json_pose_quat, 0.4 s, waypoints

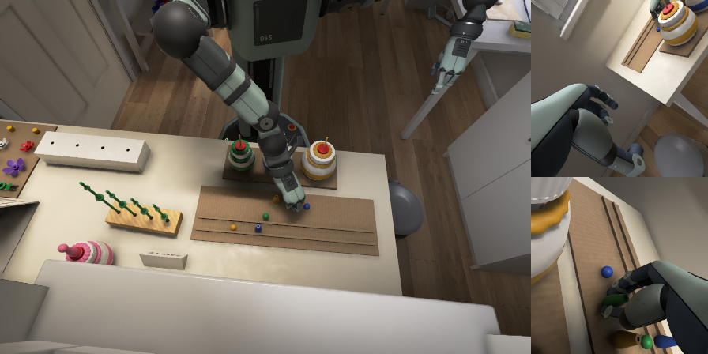R 550 -64 772, 1 0 -100, 96 29 1, 12, tips 13 25 105, 20 50 106, 6 51 105, -9 34 50. L 391 352 961, 0 0 -100, -86 50 0, 38, tips 13 -5 95, 13 -74 96, 5 -37 62, -8 -34 55. Base. Camera 817 -226 1478, -45 14 -88, 25 97 2
{"right": {"position": [0.550, -0.064, 0.772], "rotation": [0.003, 0.597, 0.802, 0.005], "gripper": 0.012, "thumb": [0.013, 0.025, 0.105], "index": [0.020, 0.050, 0.106], "middle": [0.006, 0.051, 0.105], "ring": [-0.009, 0.034, 0.050]}, "left": {"position": [0.391, 0.352, 0.961], "rotation": [0.000, -0.498, 0.867, 0.001], "gripper": 0.038, "thumb": [0.013, -0.005, 0.095], "index": [0.013, -0.074, 0.096], "middle": [0.005, -0.037, 0.062], "ring": [-0.008, -0.034, 0.055]}, "base": [0.000, 0.000, 0.000]}

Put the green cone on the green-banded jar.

{"right": {"position": [0.531, -0.077, 0.823], "rotation": [0.003, 0.539, 0.843, 0.005], "gripper": 0.000, "thumb": [0.014, 0.036, 0.101], "index": [0.019, 0.045, 0.104], "middle": [0.005, 0.045, 0.103], "ring": [-0.009, 0.035, 0.048]}, "left": {"position": [0.391, 0.352, 0.962], "index": [0.013, -0.074, 0.097]}}
